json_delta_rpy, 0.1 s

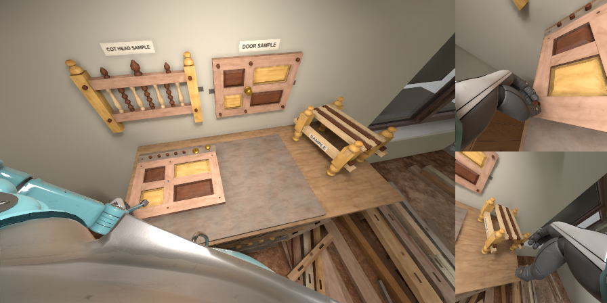R 470 -426 417, 21 -2 -98, 97 -10 21, 58, tips 15 11 125, 21 84 126, 5 84 126. L 154 473 57, 0 0 -100, -33 -94 0, 8, tips 16 -35 124, 24 -58 125, 6 -57 125. Base. Head 19 50. Camera 93 25 703, 61 21 -77, 33 -95 0

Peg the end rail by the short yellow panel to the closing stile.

{"left": {"grip": 0.00, "thumb": {"thumb_x": -0.5, "thumb_y": 4.3, "thumb_z": 1.5}, "index": {"index_x": 0.1, "index_y": -2.8, "index_z": 0.9}, "middle": {"middle_x": 0.2, "middle_y": -2.3, "middle_z": 1.9}}}
